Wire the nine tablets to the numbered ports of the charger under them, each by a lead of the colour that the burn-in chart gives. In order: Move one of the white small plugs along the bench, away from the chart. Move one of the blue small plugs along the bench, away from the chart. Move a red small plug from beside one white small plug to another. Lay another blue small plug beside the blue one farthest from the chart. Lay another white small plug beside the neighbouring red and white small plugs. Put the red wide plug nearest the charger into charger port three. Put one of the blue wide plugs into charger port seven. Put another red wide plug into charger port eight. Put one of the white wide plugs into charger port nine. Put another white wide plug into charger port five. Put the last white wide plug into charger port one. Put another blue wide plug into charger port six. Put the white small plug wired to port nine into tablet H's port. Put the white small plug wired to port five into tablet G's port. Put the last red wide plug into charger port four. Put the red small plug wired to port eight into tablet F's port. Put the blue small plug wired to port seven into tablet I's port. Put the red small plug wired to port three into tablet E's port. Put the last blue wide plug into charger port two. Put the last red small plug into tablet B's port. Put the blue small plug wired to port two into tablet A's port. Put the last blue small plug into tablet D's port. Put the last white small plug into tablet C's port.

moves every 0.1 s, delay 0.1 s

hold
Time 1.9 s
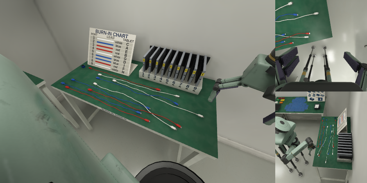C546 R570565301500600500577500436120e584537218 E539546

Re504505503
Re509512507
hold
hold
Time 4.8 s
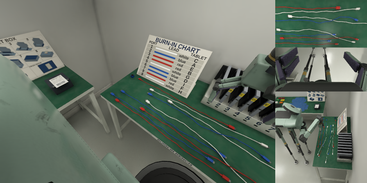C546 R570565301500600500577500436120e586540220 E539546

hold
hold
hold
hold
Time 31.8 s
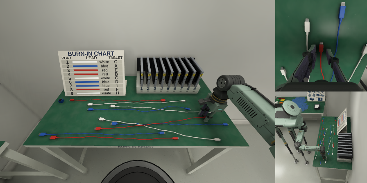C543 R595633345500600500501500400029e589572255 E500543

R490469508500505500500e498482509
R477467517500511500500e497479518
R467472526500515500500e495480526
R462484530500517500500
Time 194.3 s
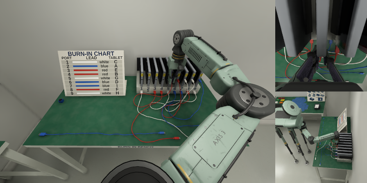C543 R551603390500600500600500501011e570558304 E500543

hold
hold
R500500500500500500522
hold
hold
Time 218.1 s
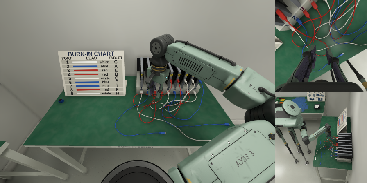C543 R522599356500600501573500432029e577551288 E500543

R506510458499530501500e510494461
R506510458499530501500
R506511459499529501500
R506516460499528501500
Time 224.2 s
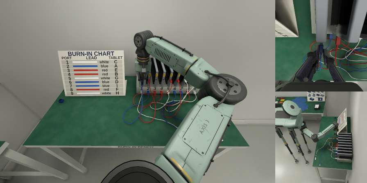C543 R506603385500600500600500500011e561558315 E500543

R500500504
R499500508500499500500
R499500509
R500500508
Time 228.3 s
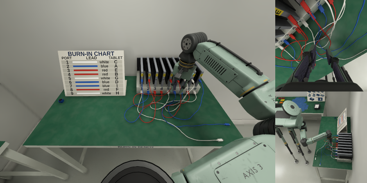C543 R555599363500600501574501433029e582557281 E500543

R554507476499522500500e508502467
R554507475499523499500
R554506475500523499500
R554507475500523500500e504504473
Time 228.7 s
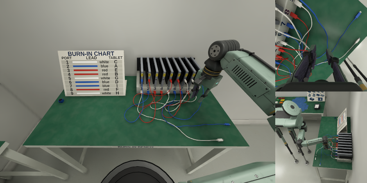C543 R579602352500600500547500412029e586559266 E500543

R553507476500522500500e502502476
R554507475500523499500e501501478
R553509475499523499500
R548514478500520500500
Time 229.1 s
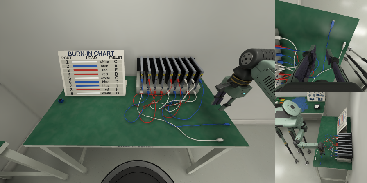C543 R603605341500600500514500401029e587560254 E500543

R541524481500517500500
R530532486500513499500e502513491
R516534493500507499500
R507531498
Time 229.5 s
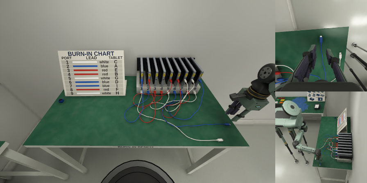C543 R619617334499600500490500400029e588566250 E500543

R502524500500500499500
R500516500
R499507500
hold
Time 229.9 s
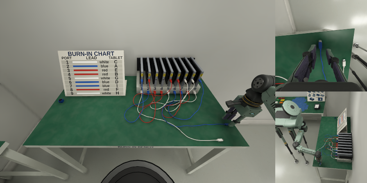C543 R620625333500600500489500401029e589571249 E500543

hold
R500500500
R500502500500500500490
R500507501500498500500
R500510501500496500500
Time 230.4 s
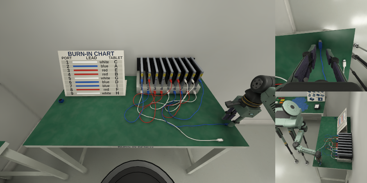C543 R620627333500600500490500401028e589572249 E500543

R500512501500497500500
R500511500e500502499
R500510500
R500507500
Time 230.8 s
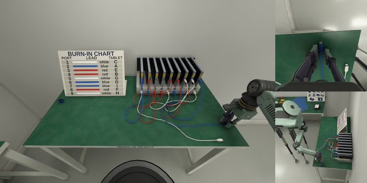C543 R620632334500600500493500400019e589574249 E500543

R500505500
hold
hold
R500501500500500500481
hold
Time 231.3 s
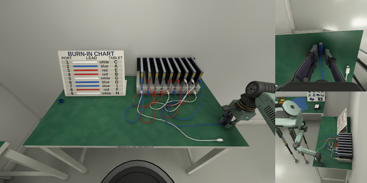C543 R620633334500600500493500400019e589575249 E500543

hold
hold
R500500500
hold
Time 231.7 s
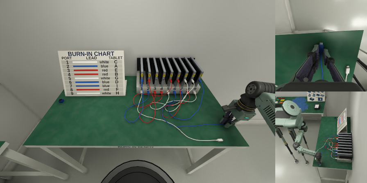C543 R620633334500600500493500400011e589575249 E500543

hold
hold
R500499500
R496489500
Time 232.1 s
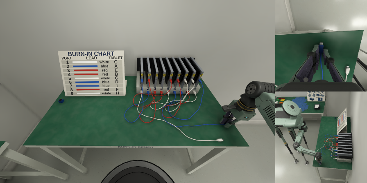C543 R620633334500600500493500400011e589575249 E500543

R492476501
R487462501500499500500
R483453501e497473499
R476449505500495500500
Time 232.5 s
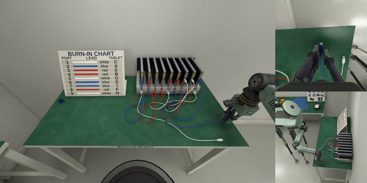C543 R615621334500600500494500400011e589571248 E500543

R469452510499489501500
R462463516499482501500
R458477520499476500500e498488517
R456487523500473500500e498491518
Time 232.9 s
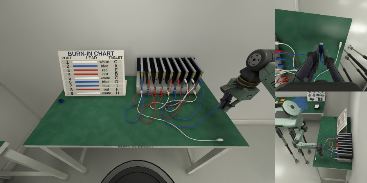C543 R601602339500600500515500401011e587560251 E500543

R457493524500472501500
R459496524500471501500e497493522
R458496523500471501500e494484522
R458495523500472500500e494488524
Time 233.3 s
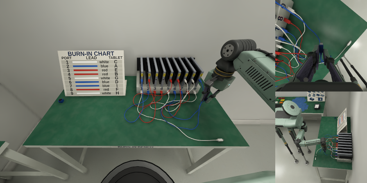C543 R582599350500600500556500417011e586557260 E500543

R459495523500472500500e495497527
R458496524500472501500e495501529
R458496523500472501500e493501531
R458496523500472500500e491500532
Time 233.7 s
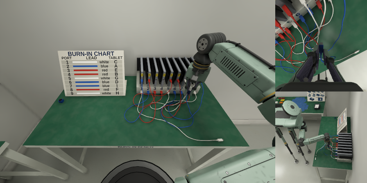C543 R563597360500600499585500448011e583554272 E500543

R458497525501471500500e489500534
R461500528501473500500
R466504529500477501500
R474509530500483501500
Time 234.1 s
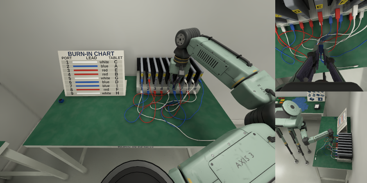C543 R548596370501600500598499483011e579554287 E500543

R485513529501490500500
R494513523501495500500
R499511516e494502511
R500507509e497499504
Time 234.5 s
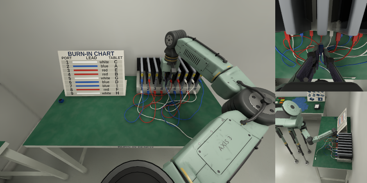C543 R540602383500600499600500502011e573558300 E500543

Re499500501
hold
hold
R501499505500501500500
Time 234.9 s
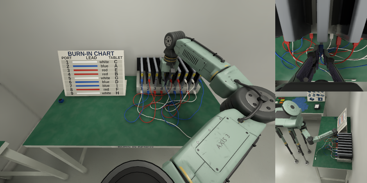C543 R540603384500600500600500501011e572558301 E500543

R501499509
R500500509
R500500508
R501500508501500499500
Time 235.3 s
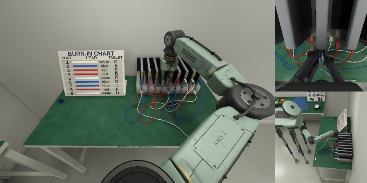C543 R540602387500600500600500500011e570558304 E500543

R500500507
R500500507
R500500508
R500500509
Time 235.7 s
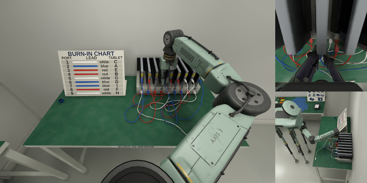C543 R540603390500600499600500501011e569558306 E500543

R500500509
hold
R500500506
R500500504
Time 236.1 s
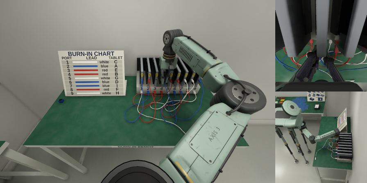C543 R540603391500600498600500501011e568558308 E500543

R500500501
hold
hold
R500500500500500500500
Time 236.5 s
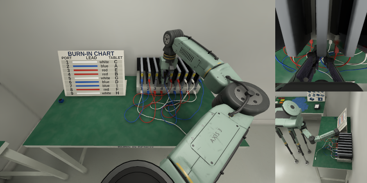C543 R540603390501600500600499501011e569558306 E500543

hold
hold
hold
R500500500500500500518
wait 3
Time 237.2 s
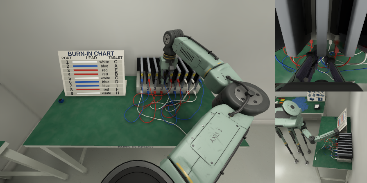C543 R540603390501600500600499501018e569558306 E500543

hold
hold
R500499500
R502490494500502500500
R504479485500504500500
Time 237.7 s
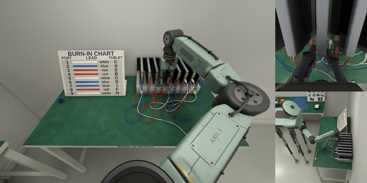C543 R540602390501600500600499501029e569558306 E500543

R515479471500511500500
R527487458500520500500e523491458
R535498452500526501500e526495448
R538505450500529501500e525501445
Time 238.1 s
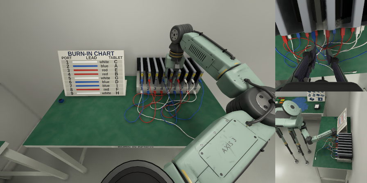C543 R547595378501600501599499484029e575554295 E500543

R539509450499530501500e521503444
R540510450499530500500e516502444
R540510449499530500500e512503443
R539510450499529501500e508505444
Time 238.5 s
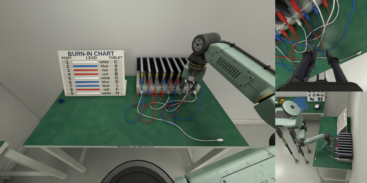C543 R561598359500600501585500447029e584555270 E500543

R540511449499530501500e504505444
R540510450499530500500e499502446
R540510449499530500500e496503448
R539511450499530500500e494506451
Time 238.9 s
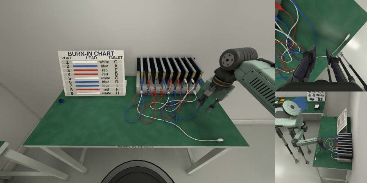C543 R581602335500600500549500413029e586557245 E500543

R535519456499526500500e493508458
R529529463499522500500e493511465
R518534476500514500500
R510537487500508500500
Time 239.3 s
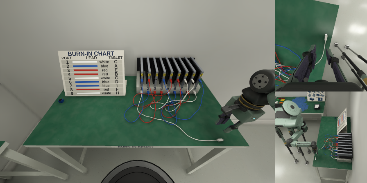C543 R596611315500600500511500401029e583561226 E500543

R504530496
R501523499
R499513500
R500505500
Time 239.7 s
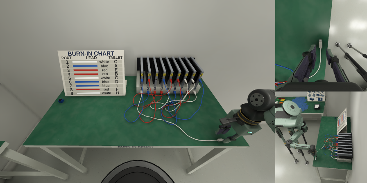C543 R599624312499600500504500400029e583568223 E500543

hold
hold
R499505501500499500490
R499510502500498499500e501502502
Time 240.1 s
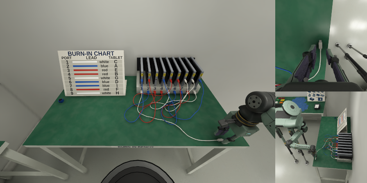C543 R599625312500600500504500400029e583569223 E500543

R499512502e501503502
R500511500500499500500e500503499
R500510499
R500508500
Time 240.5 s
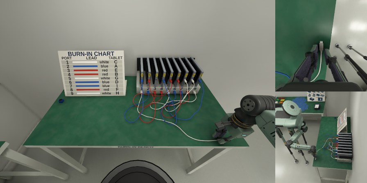C543 R598631312500600500506500400019e584570223 E500543

R500506500
R500503500
R500501500
hold
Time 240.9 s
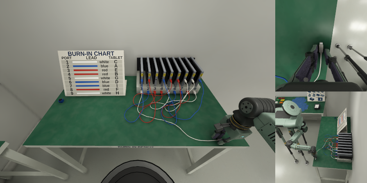C543 R598633312500600500506500400019e584572223 E500543

hold
R500500500500500500481
hold
hold
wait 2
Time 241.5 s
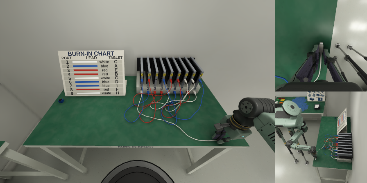C543 R598633312500600500506500400012e584572223 E500543

hold
hold
hold
R498493500
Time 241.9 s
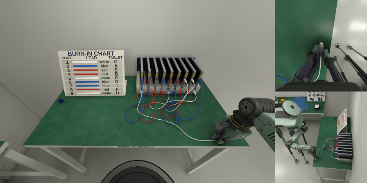C543 R598633312500600500506500400011e584572223 E500543

R494479500
R490463500
R486450500e497474502
R480447506500495500500e497470507
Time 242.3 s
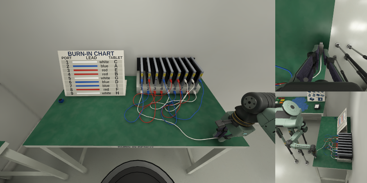C543 R596624312501600500506500400011e583568223 E500543

R471449515500489501500e500474516
R464462525499482501500e504480528
R459476535499475500500e507487539
R457488541500471500500e508494545
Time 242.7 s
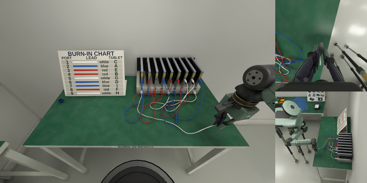C543 R584603318501600500522500402011e583557229 E500543

R457493543500470501500e507498548
R458495542500470501500e504499551
R458495542501470500500e500498552
R457495543501470500500e497499554
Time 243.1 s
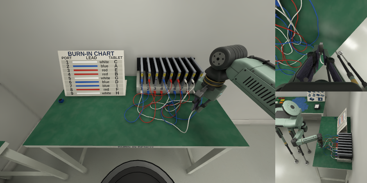C543 R568599334500600499558499418011e586554250 E500543

R457495542501470500500e493499554
R457496543500470501500e489500556
R458496543500470500500e485499554
R460498543501472500500
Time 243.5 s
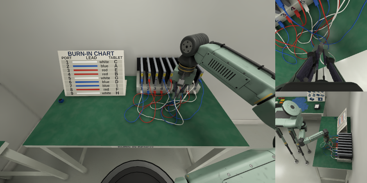C543 R546596355500600499591499458011e583554275 E500543

R463501544501474500500
R473506541501481501500
R483512537501488501500e483507533
R493514529501494500500e488505521
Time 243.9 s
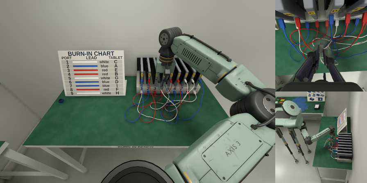C543 R532596372500600499600500492011e574555298 E500543

R498513522
R501509513
R502504505
hold
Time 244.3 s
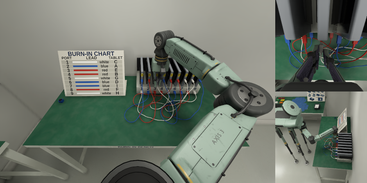C543 R528603384500600499600500501011e569558305 E500543

hold
R500500500
R500500502
R500500506501500500500
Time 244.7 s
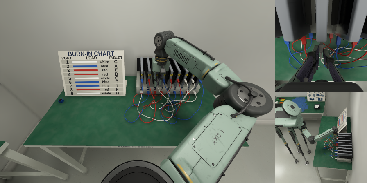C543 R529603384500600500600500500011e569558305 E500543

R500501509
R500500509
R500500507
R500500507
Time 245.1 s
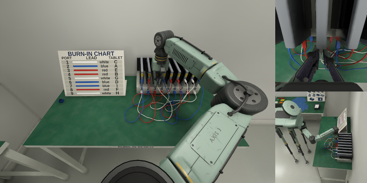C543 R528603387500600501600500500011e568558307 E500543

R500500507
R500500508
R500500508
R500500509
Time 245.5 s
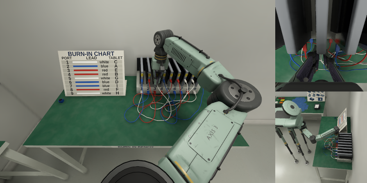C543 R529603390500600500600500500011e566559310 E500543

R501500507
hold
R500500505
R500500502
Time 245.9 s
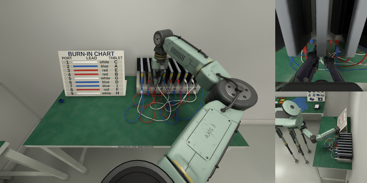C543 R529603391500600499600500501011e565559311 E500543

R500500500
hold
hold
R500500501500500500529
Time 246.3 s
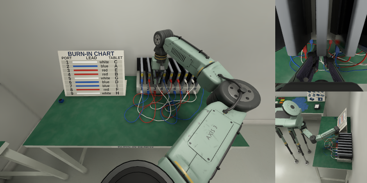C543 R529603390500600501600500500011e566559310 E500543

hold
hold
hold
hold
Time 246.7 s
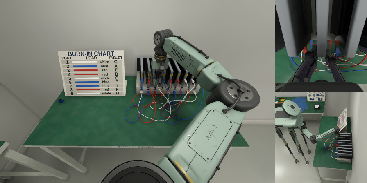C543 R529603391500600500600500501023e566559310 E500543

hold
R500498499
R500489494e501491495
R500478488e503487491
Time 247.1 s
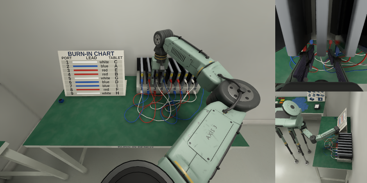C543 R529602390500600501600500500040e566559310 E500543

R500469480e505483486
R499464472
R500463466
R500464464
